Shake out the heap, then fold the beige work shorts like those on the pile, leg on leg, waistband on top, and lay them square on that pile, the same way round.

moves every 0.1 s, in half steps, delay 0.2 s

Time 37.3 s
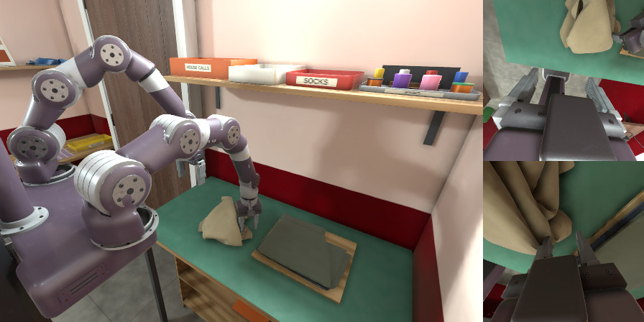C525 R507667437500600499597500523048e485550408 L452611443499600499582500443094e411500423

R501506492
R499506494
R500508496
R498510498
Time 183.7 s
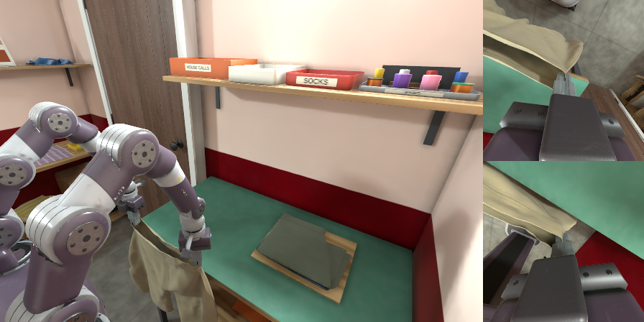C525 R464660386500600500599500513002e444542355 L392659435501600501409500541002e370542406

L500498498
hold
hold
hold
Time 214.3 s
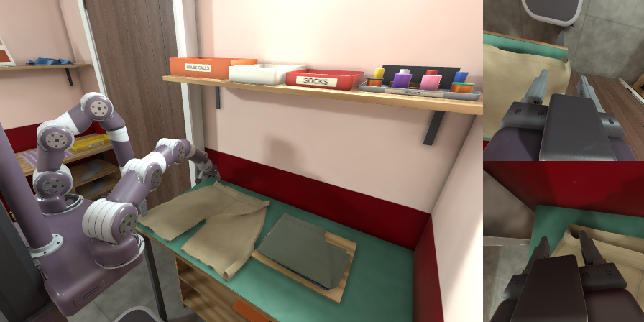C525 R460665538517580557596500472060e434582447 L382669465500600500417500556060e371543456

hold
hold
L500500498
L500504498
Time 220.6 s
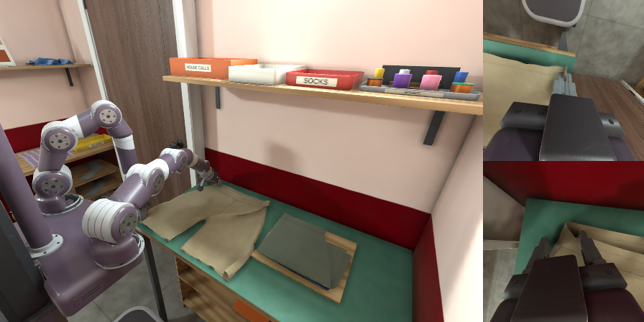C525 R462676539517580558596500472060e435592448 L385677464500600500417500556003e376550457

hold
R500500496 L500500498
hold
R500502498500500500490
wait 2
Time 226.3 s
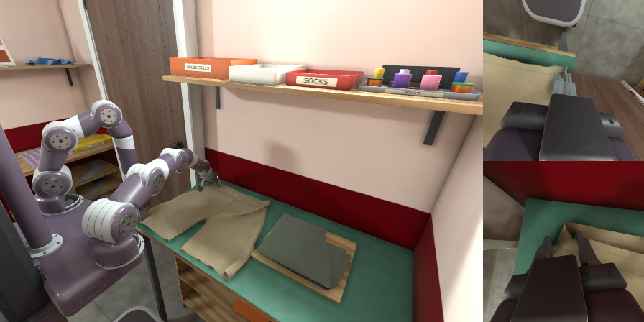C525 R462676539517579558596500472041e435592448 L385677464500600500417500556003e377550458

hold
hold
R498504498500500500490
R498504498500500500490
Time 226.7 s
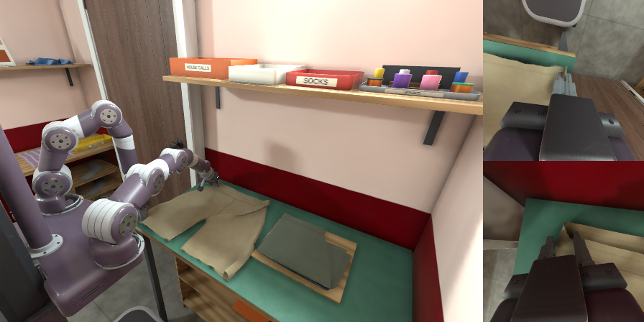C525 R462676539517580558596500472038e435592448 L385677464500600500417500556003e377550458

hold
hold
R498504498498500502490
R498502498498500502490
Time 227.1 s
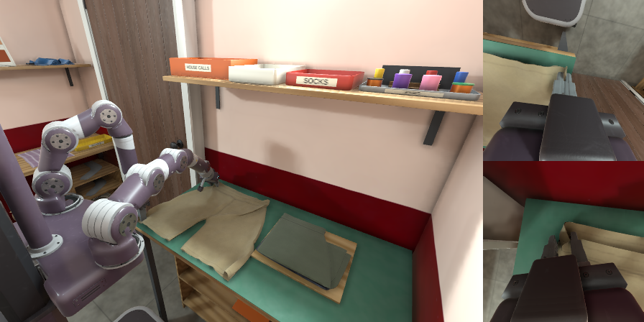C525 R462676539517580558596500472028e435592448 L385677464500600500417500556003e377550458

hold
R498504498
R498504498500500500491
hold
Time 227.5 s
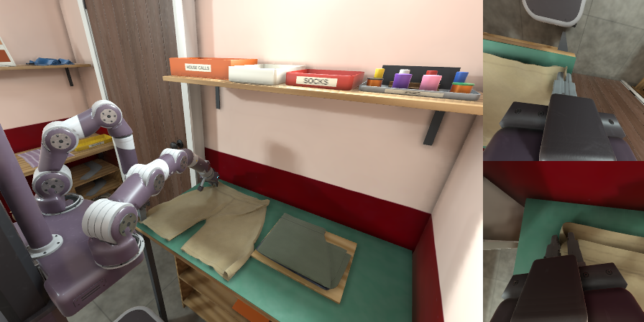C525 R462676539517580558596500472019e435593448 L385677464500600500417500556003e377550458

hold
R498504496
R498504496500500500495
R498504498500500500495
R500504498
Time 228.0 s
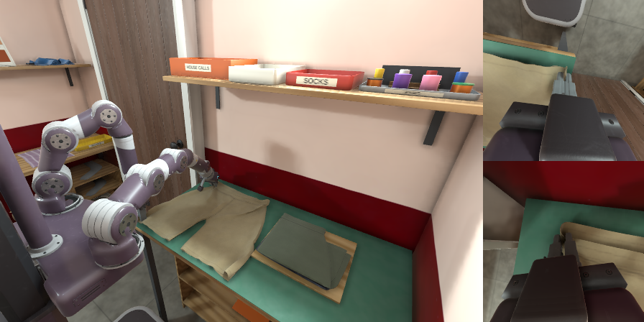C525 R462676539517580558596500472011e435592448 L385677464500600500417500556003e377550458

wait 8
R500502498
hold
R500504498
hold
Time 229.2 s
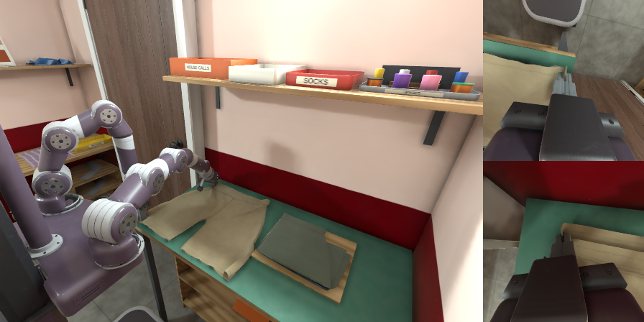C525 R462676539517580558596500472004e435592448 L385677464500600500417500556003e377550458

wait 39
R502498498 L502486498504500496500
R502492496 L506472497507500491500
R504484496500502500500 L508462495509500489500
R504478496 L507458493509500489500
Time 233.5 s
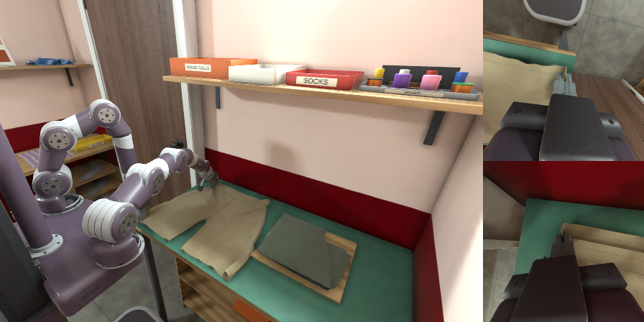C525 R462675539517580558596500472004e435592448 L385675464502600501417501556003e376549457

R503474494500502500500 L509452491509500487500
R505474493 L513448491511500485500
R507472493500502502500 L519442488510502483500
R507470491500504502500 L521438486510502483500
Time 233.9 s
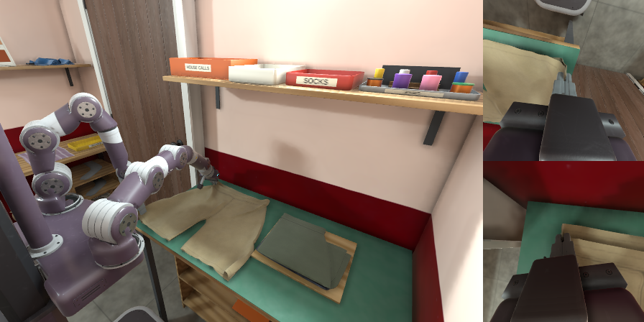C525 R462671538518580557595500470004e435588448 L387665463512599508417505556003e366542448

R509468491 L525436485508500481500
R511468491500502500500 L528436483508500481500
R513470491500502500500e504490496 L530438481506500483500e463470468
R511472489500502500500e503478494 L532442479504500483500e471470477
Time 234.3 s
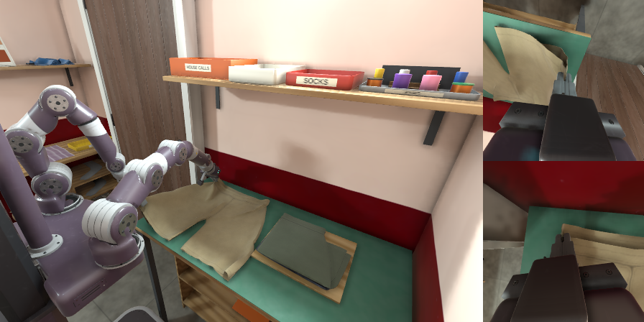C525 R464665536518580557595501468004e436583446 L392652461525596515419512557003e353534438

R511474489500502500500 L532448479503500486500
R511476489500502500500 L530452481501502486500
R511482489500502498500 L528460481501502488500
R511480491500502498500 L526464481499502490500
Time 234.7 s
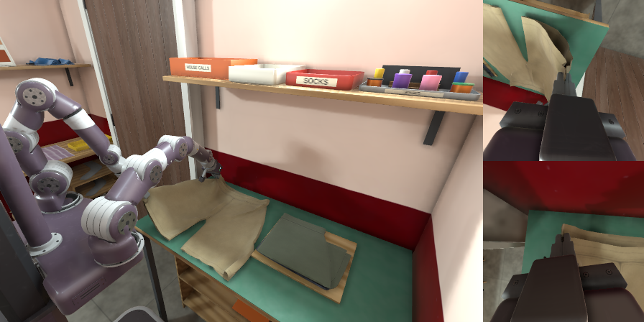C525 R467660535519580557594501467004e437578445 L398640458536592518421520558003e344529431

R509484491500502500500 L522468484499502492500
R507484493500502500500 L520474484499500494500
L513484489500500496500
hold
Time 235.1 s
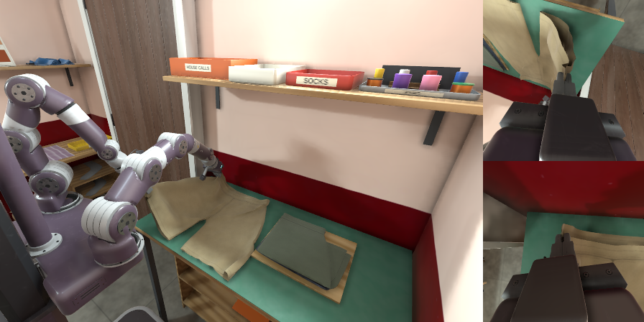C525 R469656533520580556594501466004e437575443 L404632455542589518423525559003e341525429

hold
R500498498
hold
hold
hold
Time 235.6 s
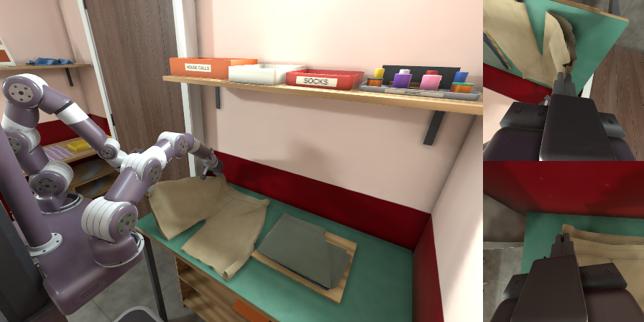C525 R470656533520580556594501465004e438574443 L405631454543589517423526559003e340525428

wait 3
B500494500
B500482500
L503498494500500500500 B500469500
B500459500
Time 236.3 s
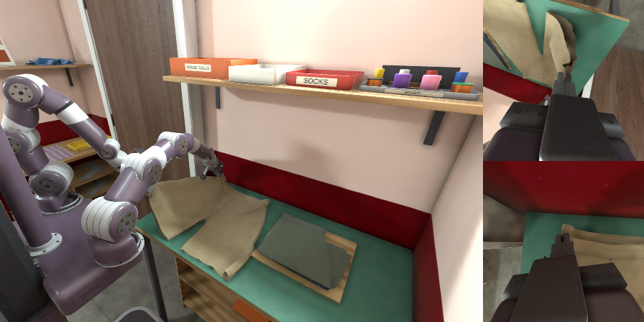C525 R470656533520580556594500465004e438574443 L405631454543588517423526559003e340525428

B499449500
B499442500
B500437500
B500435500
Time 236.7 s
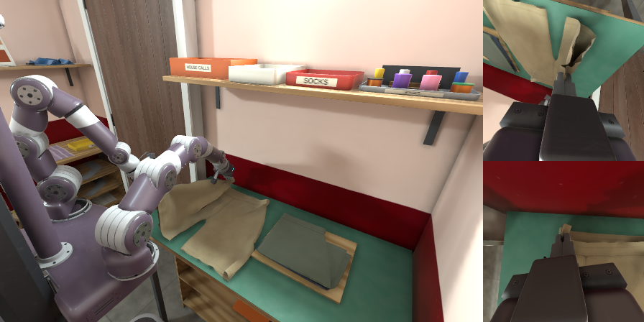C525 R487656521520580556594500465004e452574433 L422631443543589517423526559003e354525418

B500436501
B500439501
B499445500
B499452500
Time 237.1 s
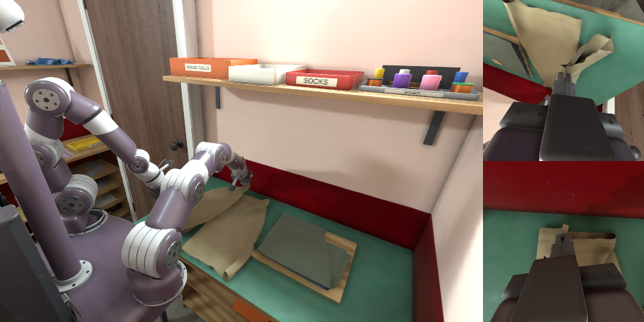C525 R509656506520580556594501466004e474574418 L445631427543589517423526559003e377525403

B500463500
B500475500
B500487500
hold
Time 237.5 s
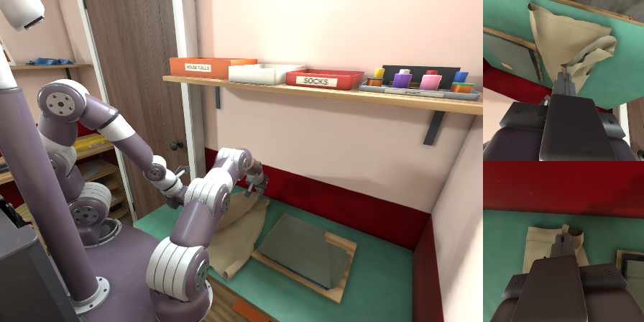C525 R525656495520580556594501466004e491574406 L460631416543589518423526559003e393525391

hold
hold
hold
hold
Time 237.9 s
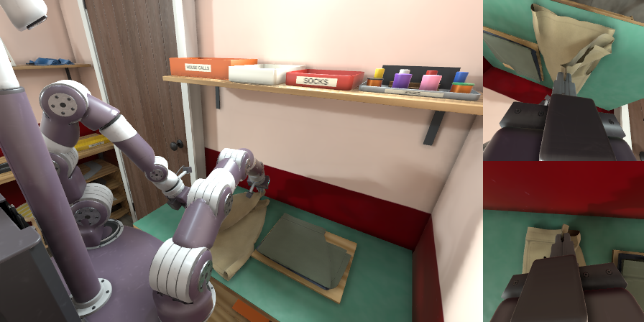C525 R525656494520580556594500466004e494574404 L461631415543588517423526559003e396525389

hold
hold
hold
hold
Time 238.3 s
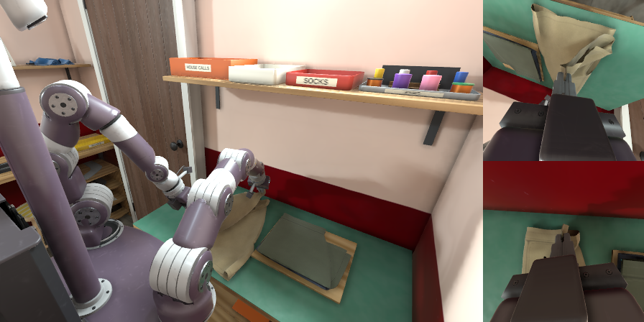C525 R526656494520580556594501466004e494574404 L461631415543589517423526559003e396525389

hold
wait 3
R500500498 L507506491500500498500
R502504496500502500500 L516512484497502494500
R504506496 L522516480497502494500
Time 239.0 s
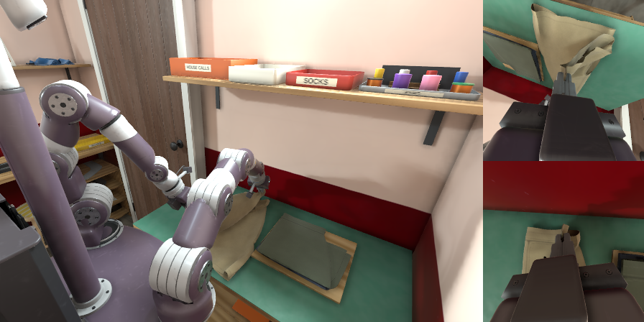C525 R526656494520580556594501466004e494574404 L461631415543588517423526559003e396525389

R504506498500502502500 L524520477497502494500
R504506498500502502500 L526524475497502492500
R504508496 L527528473497502492500
R504510496500502500500 L531532471495502492500
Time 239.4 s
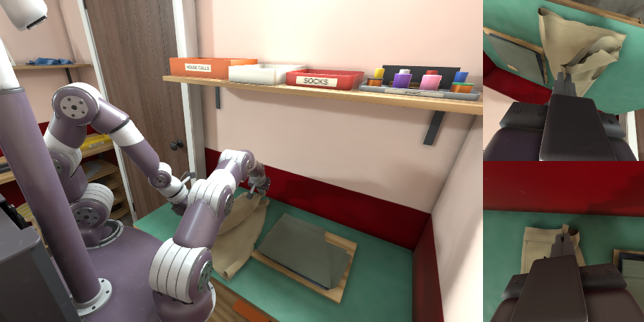C525 R526658494520581556593501464004e494575404 L466636412547587515425530559003e401527391

R504512496500504500500 L535536468495502492500
R504512496 L535540466495502492500
R502512496 L533542466495502492500
R502512496 L533544468493502495500
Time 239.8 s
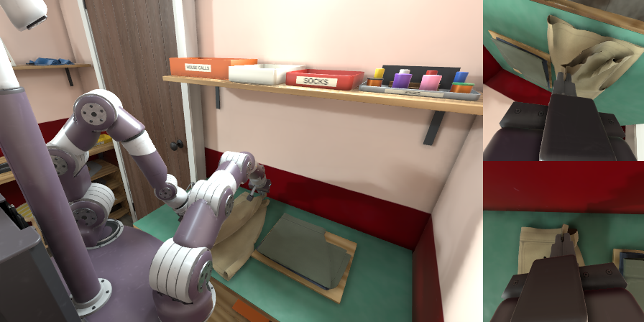C525 R527660493521581555593502462004e495577405 L473643407551585512427535559003e411531392

R504514498 L531544469493502495500
R504514498 L527544471495502494500
R502512496 L525546473496502496500
R500512496 L524542477496502498500
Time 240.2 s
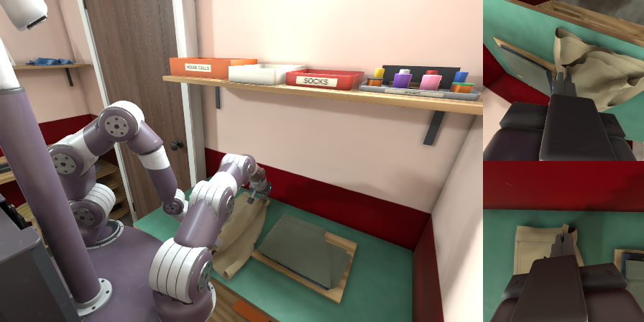C525 R528664493521581555593501463004e495579405 L480653400554584508429540558003e424538392

R500510498 L518538480496502498500
R500508498 L516534482496502496500
R500506498 L513530485
R500506498 L511526487
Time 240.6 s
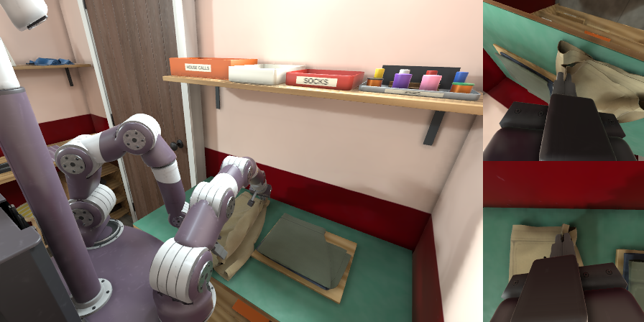C525 R528667492521581555593501462004e496581406 L485662396555583505430542558003e434546391

R500506498 L509524487498500500500
L505514491
hold
hold
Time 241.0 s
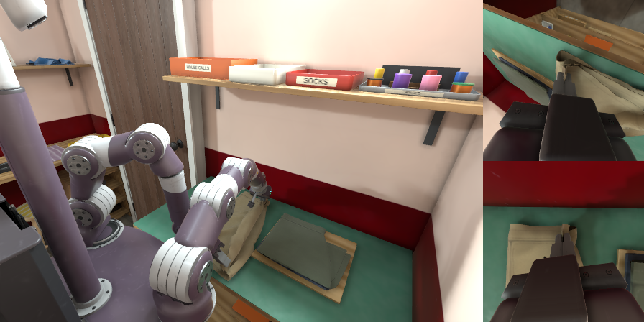C525 R529668492521581555593501462004e496582406 L487668394555583504430544557003e439552390

hold
hold
R500498500 L498500500
hold
hold
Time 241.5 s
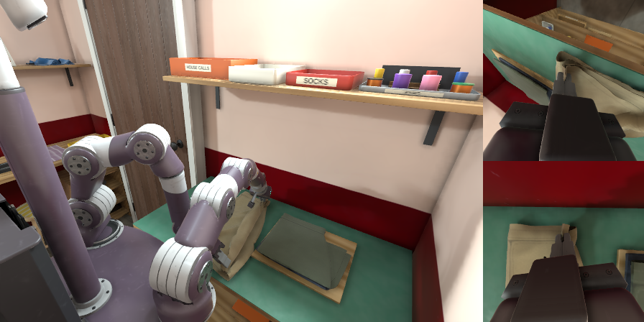C525 R529668492521581555593501462004e496582406 L487668394556583504430544557003e439552390

L498498498
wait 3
R498498498500500500521 L498498500500502500522
hold
L500498498500500498500
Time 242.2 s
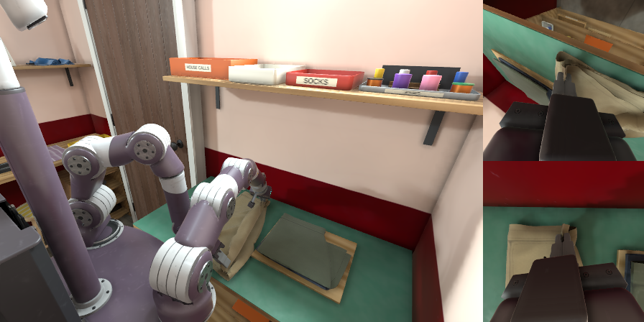C525 R529668492521581555593501462004e496583406 L487668394556583504431544557004e440552390

hold
R500498498500500500515 L498500498500500500515
hold
hold
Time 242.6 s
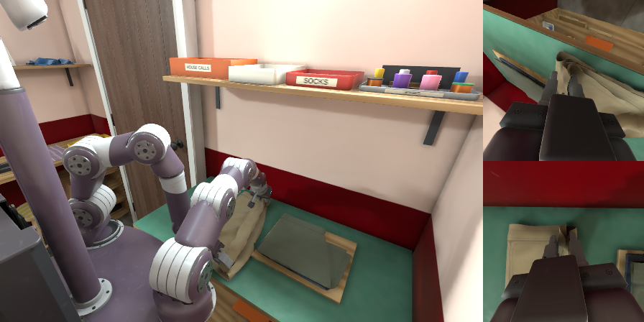C525 R529668492521581555593502462039e496582406 L487668394556583504431544557038e439553390

hold
R500492498 L502492498
R505484493500500498500 L504480496500500498500
R511478489 L505472493500500496500
R513476489 L505470493500500496500
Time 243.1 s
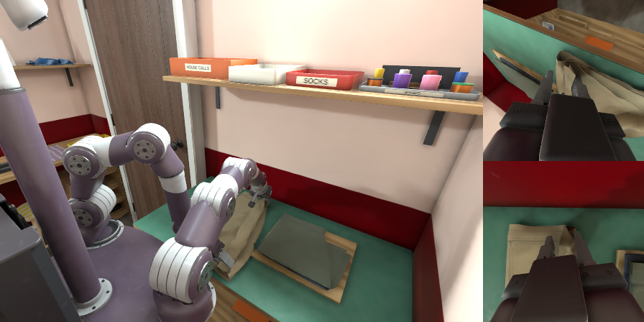C525 R529668492521581555593501462040e496582406 L488667394556583503431544557040e439552390

R513476489498500498500 L506470495500502496500
R513476489 L506470497
R513474489500502498500 L504470498500500498500
R515476486500502498500 L502472498
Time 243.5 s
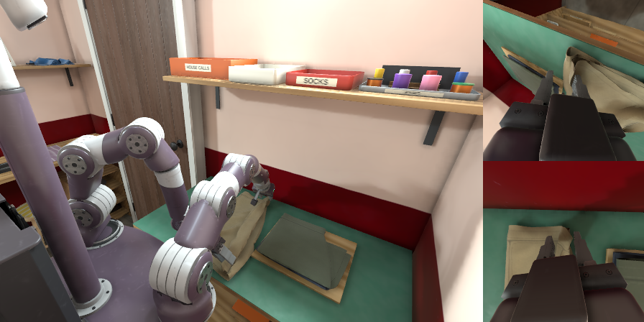C525 R532663490522581554593500463040e497578404 L489661393558581503433546558040e436548390

R517472486498500498500 L500472502
R516472484496500498500 L499470506500498500500
R514470480496498496500 L495470513500494502500
R513468474493496495500 L492470519498492504500
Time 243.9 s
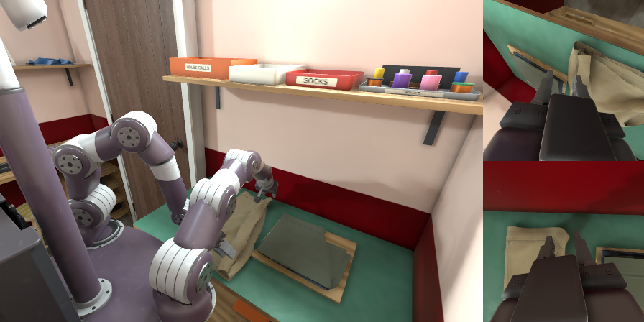C525 R536658487523581554592498462040e498574402 L490655393559581503433547557040e432544390

R515462468489492495500 L491468525497490506500
R514462464487490495500 L487466531497486508500
R512462459483486494500 L486466540497482508500
R509460453481482494500 L483466546495478509500
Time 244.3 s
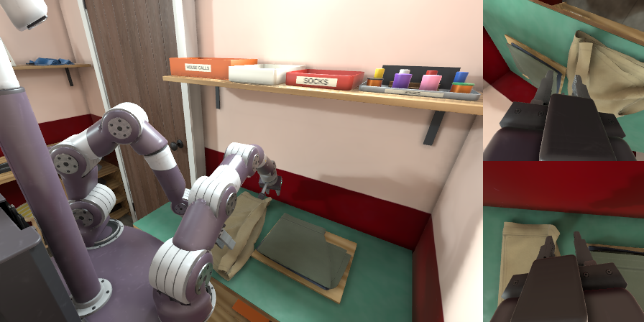C525 R539651482524583550594493466040e499568399 L488649398556583505428546552040e427539391

R507462451479480494500 L479470550495476511500
R503466453481480494500 L479472550495476513500
R501470456481480496500e501486488 L481476550493478511500e504472518
R498476462484482498500 L482482544495480509500
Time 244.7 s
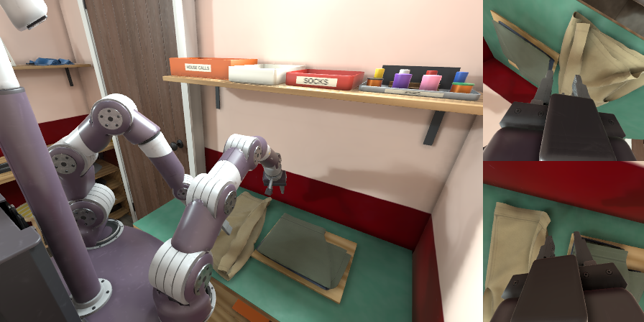C525 R541643472522588542597485480040e500560394 L484642407549587510418542538040e420534393

R497482468486484497500 L486488540495482509500
R493486469486484497500 L484488540495482509500
R491486467486482497500 L480488542495480507500
R486486463484478498500 L479490546493474509500
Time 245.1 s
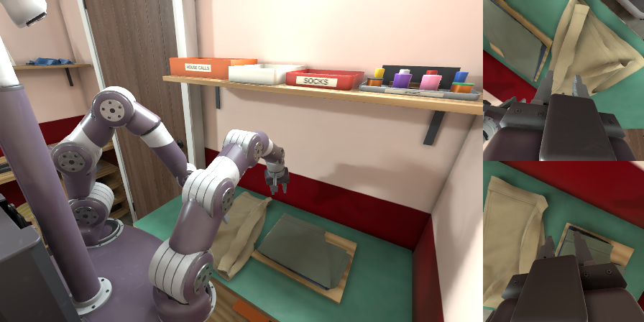C525 R541639465519592535598481495040e500555390 L482639416541590513410537524040e420530396

R482488460484474498500 L477490551491470509500
R480490458484472500500 L477492553489468509500
R477494456484472500500 L477492551489468509500
R477494456484472500500 L477494549491466511500
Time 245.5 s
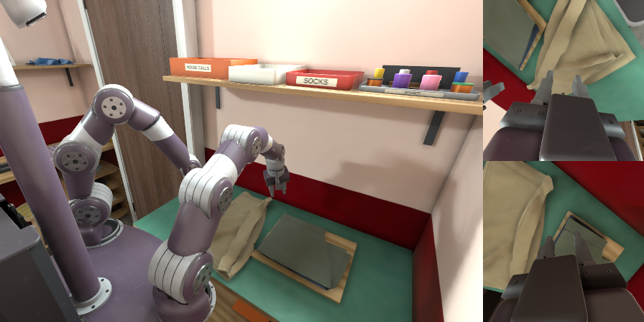C525 R539636457516595528597480514040e499551387 L477637426533593514406533504040e418529399

R476494458484472500500 L477494549491464509500
R476494458484472500500 L477496547491464509500
R474496458486472499500 L476496543491466509500
R474496458488472501500 L478496542491466507500
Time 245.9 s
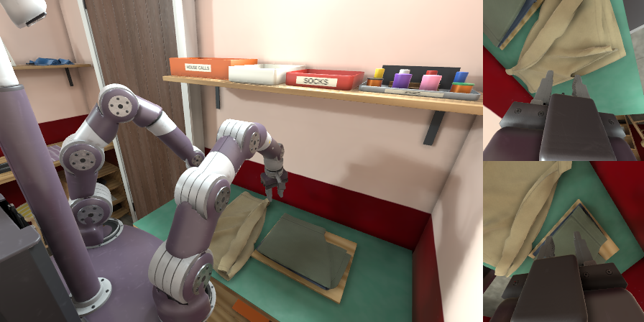C525 R534635448511597520591482536040e497546383 L473635436523596513406526477040e418529403

R476496460488474501500 L480496538491466507500
R476496462488474501500 L480498536493466507500
R476496464490474503500 L481498534493468507500
R478498464490476503500 L481498532493470507500
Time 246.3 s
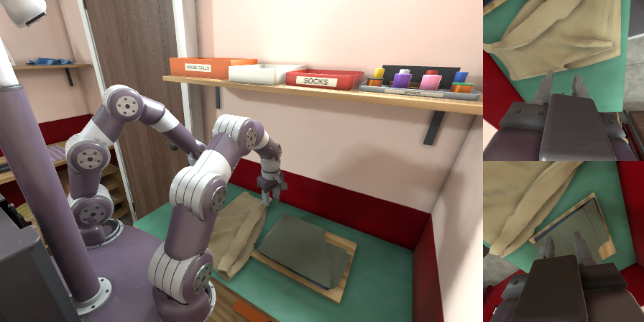C525 R529635440508599513582486555040e495543380 L469635445515598510414518453040e419530408

R478496466492478503500 L483496532494472505500
R479498470492478503500 L483498530494474505500
R479498470492480501500 L485498526494474505500
R481498472492480501500 L486498524494476505500
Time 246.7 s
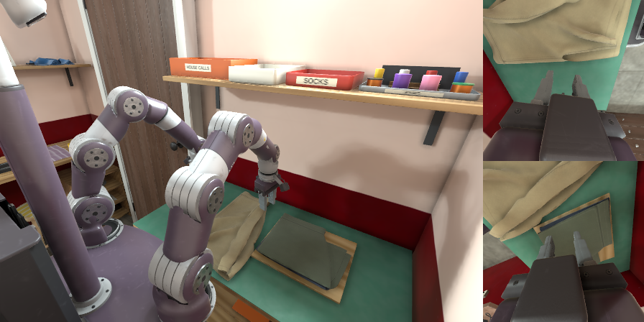C525 R525634433504600509571491570040e493540377 L465635452509599507425511434040e420532413

R481498474494482503500 L486498524494476505500
R481498474494482503500 L484498524494476505500
R486498479496486502500 L488498517496482504500
hold
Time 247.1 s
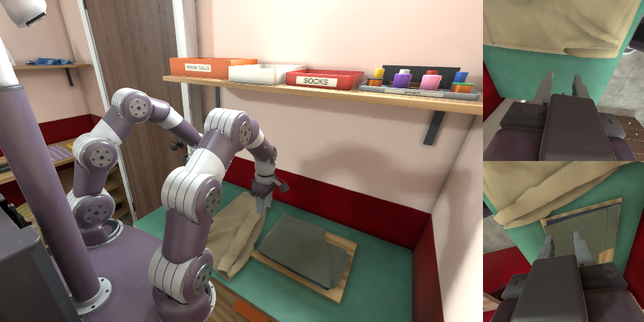C525 R521634427503600504560495580040e491538374 L462635458505600503439505421040e421533417

R498498496 L498498500
hold
hold
R487504507498500500511e494514503 L493502491e493508491
R473512515498500500522 L484506480
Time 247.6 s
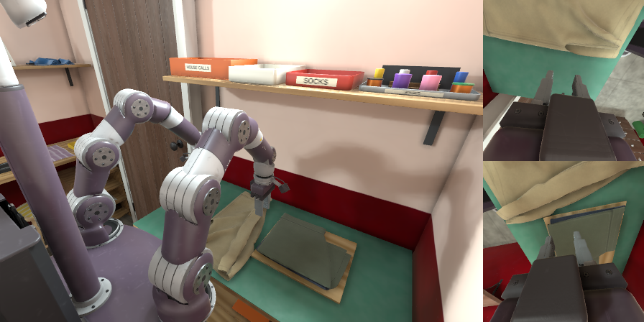C525 R519634425501600503556497582040e490537373 L461635459503600502443503418040e421534419

R464516520 L477508472500500502500
R462518522500500500510 L475508468
R458526524498500502500 L470514463
R454532527498500502511 L468516459498500500500
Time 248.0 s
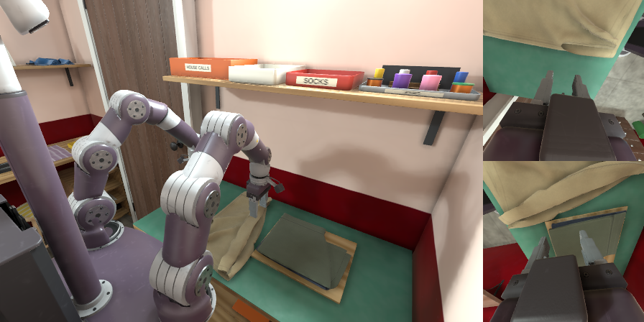C525 R515637428501600502556497583062e489539375 L458636456502600503443504418040e419534416

R453538529 L465516455
R451544529500500500511 L463516454498500502500
R452548527 L461516454
R456550527500498502500 L463514456498500502500
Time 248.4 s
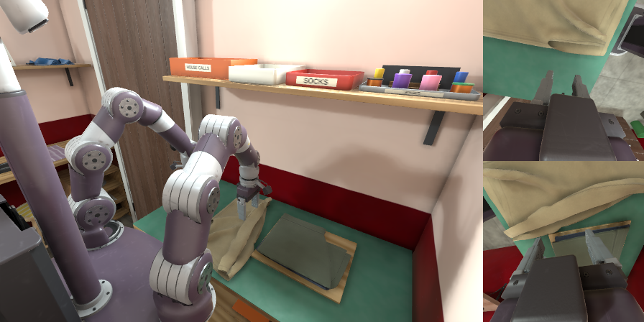C525 R506644434501600500557499582083e486543381 L452639448502600502443503418040e416532412

R460554524 L470514461
R464554524 L474512466498500502500
R472552519 L477510470
R477552514 L481508476498500500500
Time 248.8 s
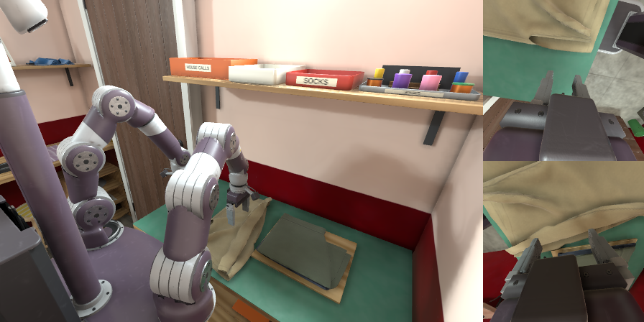C525 R496655440500600499556501583094e483551389 L444643439501600502443502418040e412530408

R481548510 L490502485
R485542510
R489538507
R492534503
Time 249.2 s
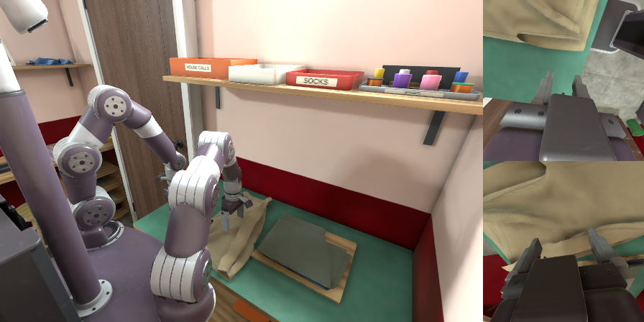C525 R491665443500600499556501583094e481558396 L441645434501600501443501418040e411530406

R502520496
R513504489
R520498484
R522498484
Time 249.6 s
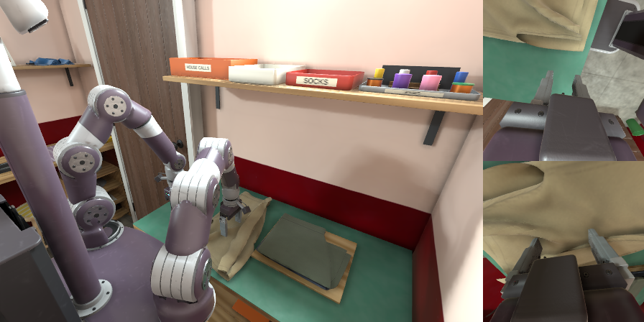C525 R489673444500600499556500583094e481563398 L441645434500600500443501418040e411530406

R524498481
R526498479
R528498479
R530498477
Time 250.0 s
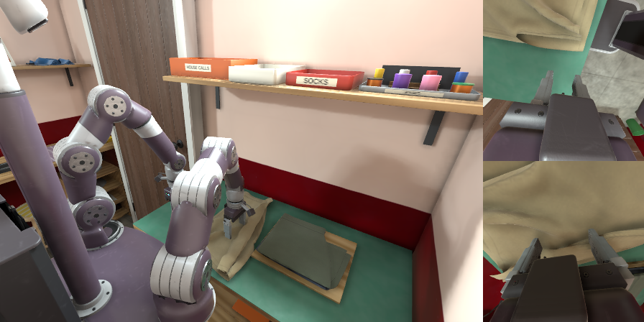C525 R494673441500600500556500583094e484562397 L441645434500600500443501418040e411530406

R534496474
R535494472
R537490470
R541486470
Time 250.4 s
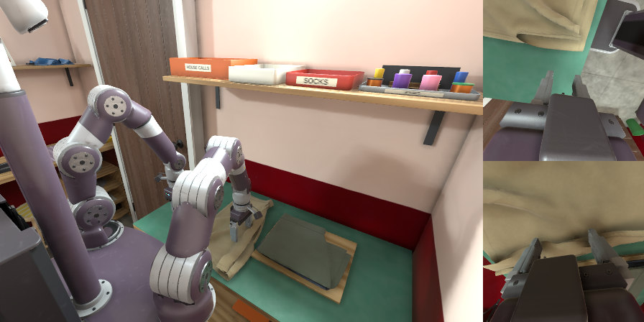C525 R501673436500600500556500583094e488561394 L441645434500600500443501418040e411530406

R541484470
R539480470
R539476470
R539470470
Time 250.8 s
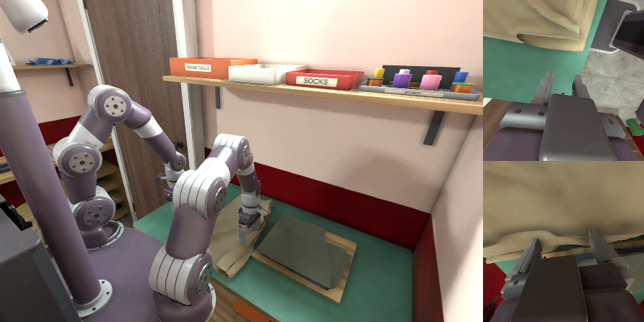C525 R510671430500600500556500583094e493558390 L441645434500600500443501418040e411530406

R534466474
R526460481
R518462484
R513462489
